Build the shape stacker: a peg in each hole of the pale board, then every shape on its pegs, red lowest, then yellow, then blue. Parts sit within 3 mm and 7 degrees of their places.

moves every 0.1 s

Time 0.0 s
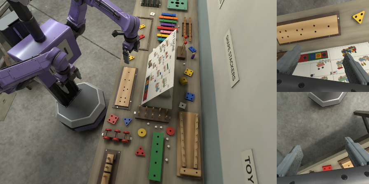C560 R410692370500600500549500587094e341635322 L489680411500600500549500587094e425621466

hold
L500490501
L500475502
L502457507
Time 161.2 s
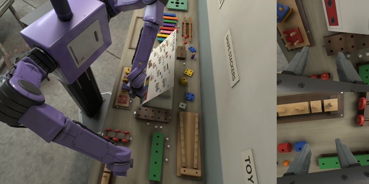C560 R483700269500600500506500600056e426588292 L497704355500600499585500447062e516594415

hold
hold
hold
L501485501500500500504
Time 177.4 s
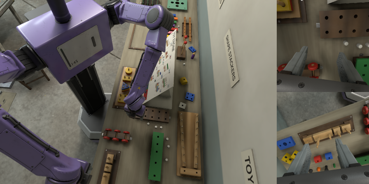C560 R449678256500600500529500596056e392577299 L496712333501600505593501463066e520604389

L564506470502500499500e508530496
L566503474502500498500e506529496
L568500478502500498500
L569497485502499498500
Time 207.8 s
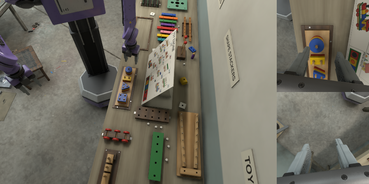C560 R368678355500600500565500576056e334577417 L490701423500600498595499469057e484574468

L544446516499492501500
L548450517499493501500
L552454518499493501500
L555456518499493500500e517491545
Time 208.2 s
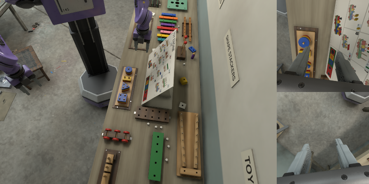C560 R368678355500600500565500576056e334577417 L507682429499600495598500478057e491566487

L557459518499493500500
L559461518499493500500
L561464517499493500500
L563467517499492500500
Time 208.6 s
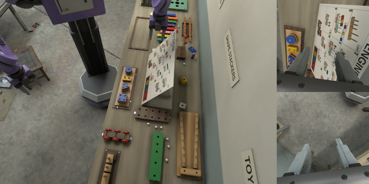C560 R368678355500600500565500576056e334577417 L528667435499600493599500487057e496565501

L564470516499491500500
L566473515498490500500
L568479515498489499500
L569487516499487499500
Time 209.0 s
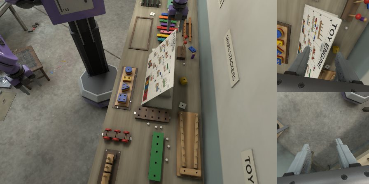C560 R368678355500600500565500576056e334577417 L552657441499600490600501499057e503568505

L568500519499486499500
L566512522499485499500
L560526526499485499500
L554536530498485499500
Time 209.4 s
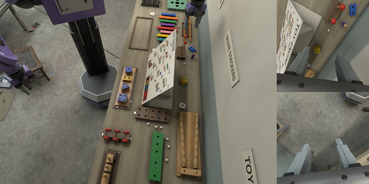C560 R368678355500600500565500576056e334577417 L573658447501599489599501515057e513577503

L546545533498487499500
L540550535498488498500
L533554535498489498500
L529557534498490498500e522535511
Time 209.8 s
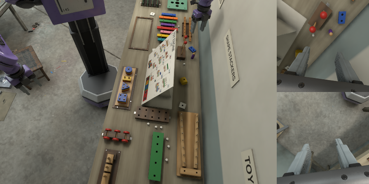C560 R369677355500600500565500576056e334577417 L591677461504599487594501533057e522589505

L525560532498491499500e521538511
L522562530499491499500e519541509
L519565527498492498500e517542506
L516566523498493498500e515546504
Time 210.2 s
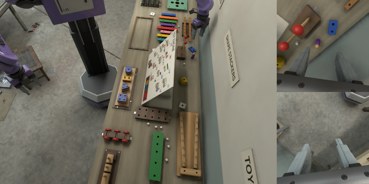C560 R369677355500600500565500576056e334577417 L600699472506599485590501543057e529604509

L511564518498494498500
L508558512499495498500
L504548507499496498500
L502537504
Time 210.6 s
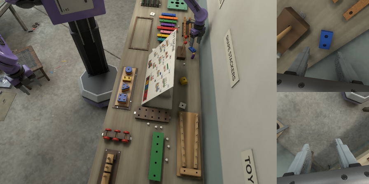C560 R369677355500600500565500576056e334577417 L603721477508598484587500549057e533619508

L500522502499499499500
hold
hold
hold
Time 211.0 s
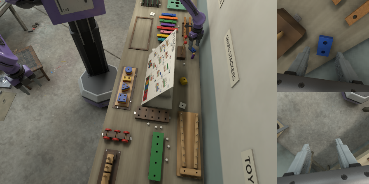C560 R369678355500600500565500576056e334577417 L603727478509598484587500550057e533624507

L501504501500499500489
L501510502500498500500
L501516502
L500518501
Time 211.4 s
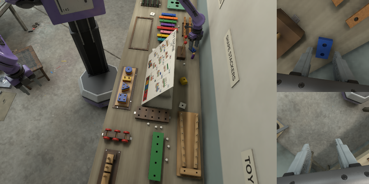C560 R368678355500600500565500576056e334577417 L604730479509598484586500551046e533626507

L500516500
L500512500
hold
hold
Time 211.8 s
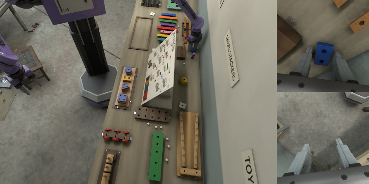C560 R369678355500600500565500576056e334577417 L604734479509598484586500551046e533631505

hold
L499500500500500500475
hold
hold
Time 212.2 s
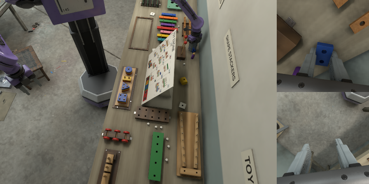C560 R368678355500600500565500576056e334577417 L604734479510598484586500551031e533631505

L500500500
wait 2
L500481499
L499462498
L497445496500498500500e498450509
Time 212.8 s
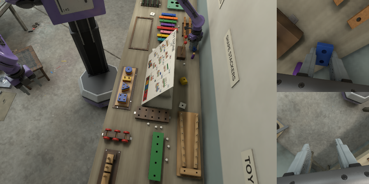C560 R369678355500600500565500576056e334577417 L604731478510598484586500551031e533625507

L494438496500497500500e494446506
L493432493500495500500e489443501
L491430492501494501500
L488430489501493501500
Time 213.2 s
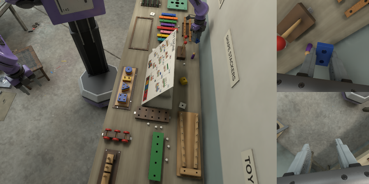C560 R368678355500600500565500576056e334578417 L602708476511598483584500555031e530605508

L485430487501492501500
L481432484500491500500
L477433482500490500500
L472436479500489501500
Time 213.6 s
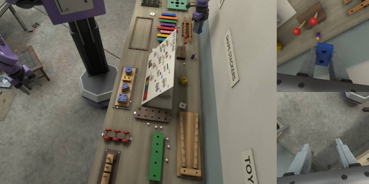C560 R369677355500600500565500576056e334578417 L595680470513598485576500565031e520585506

L468439476501488501500
L462446473501487501500
L456453471500486501500
L448465469500485501500
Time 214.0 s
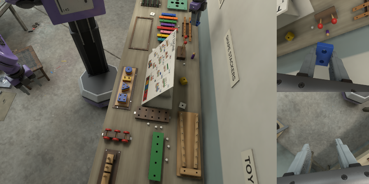C560 R369678355500600500565500576056e334578417 L582660461515598488565500576031e505571501

L442476468500485501500
L437490467500486501500
L436501466500487501500
L436511467500488501500
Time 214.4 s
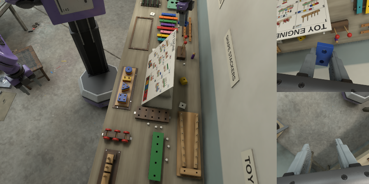C560 R368678355500600500565500576056e334578417 L560654449516598490550500587031e487562493

L437517468500489501500
L438523468500490501500
L440526468500491501500
L441529468500491500500
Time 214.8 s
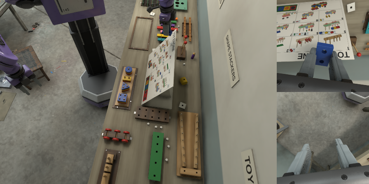C560 R368678355500600500565500576056e334578417 L540660438517598493539500592031e472561483

L442531468500492500500e471508476
L443533468500493501500
L444535468499493501500
L445537469499493501500e481514475
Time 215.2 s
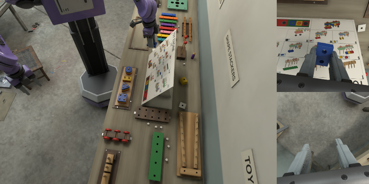C560 R368678355500600500565500576056e334577417 L516673425518598495528500596031e461565474

L446539469500494500500e491515478
L447541470500494501500e501516478
L450543470499495501500e504520475
L454547472499495501500e505524472
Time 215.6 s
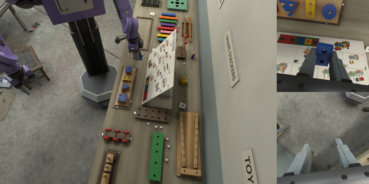C560 R368678355500600500565500576056e334577417 L499686415518598497521499598031e459572465

L457550473499496500500e505530469
L464552478499496500500e507534469
L473550483e508534472
L483544490499498501500e509530478
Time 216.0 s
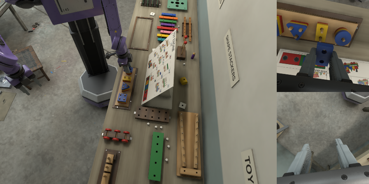C560 R368678355500600500565500576056e334577417 L483706405519598497515500599031e461584453

L492534495e509525484
L497521498e507515491
hold
L500502500
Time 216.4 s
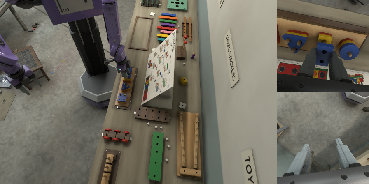C560 R369678355500600500565500576056e334577417 L481716404518598497514500599031e463590449

hold
hold
hold
L500501500
L500503500
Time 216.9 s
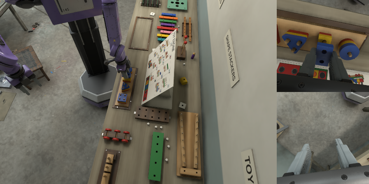C560 R368678355500600500565500576056e334577417 L481716404518598497514500599031e463590449

L500505500500500499500
L500506500
L500507500
L500507501
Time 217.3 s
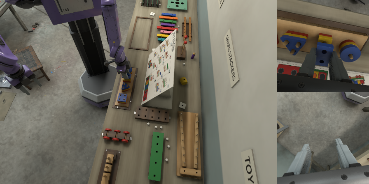C560 R368678355500600500565500576056e334577417 L481718404519598497514500599031e462592448

L500507501
L500506500
L500506500
L500506500
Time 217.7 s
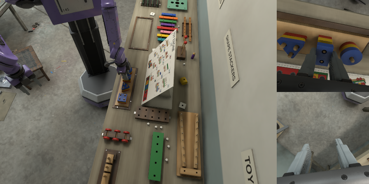C560 R368678355500600500565500576056e334577417 L481721404519598497514500599031e462594447

L500506500
L500506500
L500505500e505504498
Le505502499
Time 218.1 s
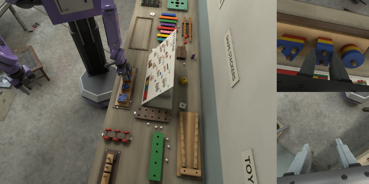C560 R368678355500600500565500576056e334577417 L481723404519598497514500599031e462596446

hold
hold
L500500500500500500510
L500500500500500500509
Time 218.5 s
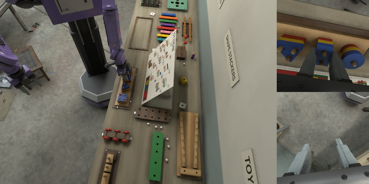C560 R368678355500600500565500576056e334577417 L481723404519598497514500599032e463596446

hold
hold
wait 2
L500481500
L501460500
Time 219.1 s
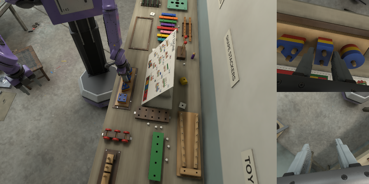C560 R368678355500600500565500576056e334577417 L481722404519598497514500599040e463595447

L502440500
L503432501501500501500
L504428501501500503500
L504430501501499505500
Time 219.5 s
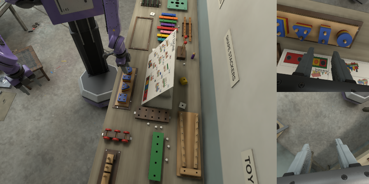C560 R368678355500600500565500576056e334577417 L482698404518598497514500599040e465579458

L497441505501500505500e516469536
L488457511502500505500
L482483515502500504500
L483506515501500504500
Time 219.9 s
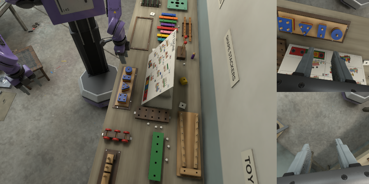C560 R369677355500600500565500576056e334578417 L479681407511599498514500599040e469569469

L488524510
L494529505
L498521502
L500510501
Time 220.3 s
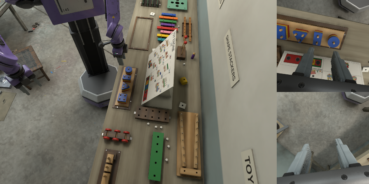C560 R368678354500600500565500576056e334577417 L476690410509600499514500599040e468572466

hold
hold
hold
hold
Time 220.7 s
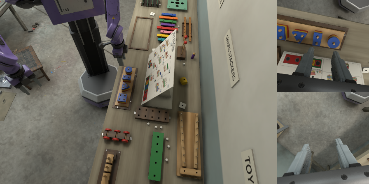C560 R368677355500600500565500576056e334577417 L476690410509600498514500599040e468572465

hold
hold
hold
hold
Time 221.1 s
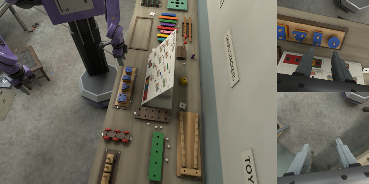C560 R368678355500600500565500576056e334577417 L476690410509600498514500599040e468572465

hold
hold
hold
hold
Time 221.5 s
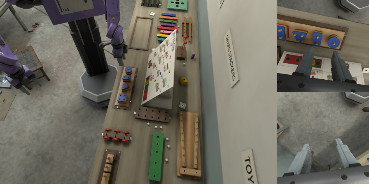C560 R368678355500600500565500576056e334577417 L476690410509600498514500599040e468572465

done
